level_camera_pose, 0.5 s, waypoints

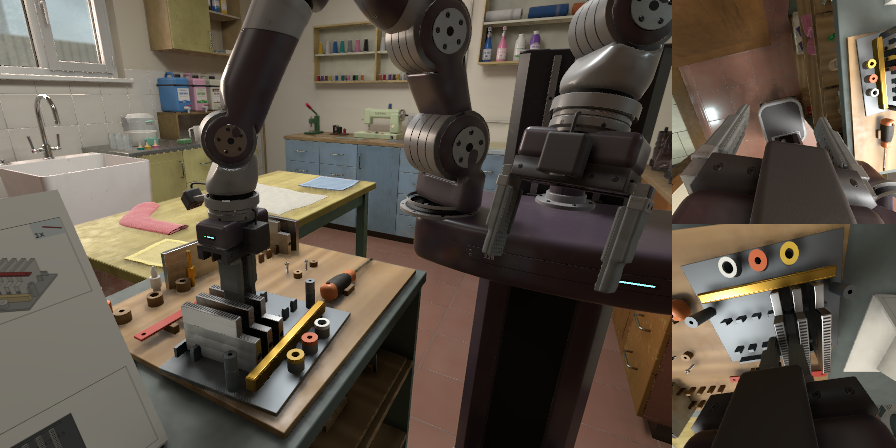R -136 275 473, 0 100 0, -40 0 -91, 16. L 206 151 332, -22 96 -19, -64 0 77, 94. Base. Camera 365, 0 33 94, 100 -1 0
R466569368500600500460500409016 L551538333478596481436500577094 B500500500

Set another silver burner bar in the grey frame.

R458554379500600498429499430020 L552538333
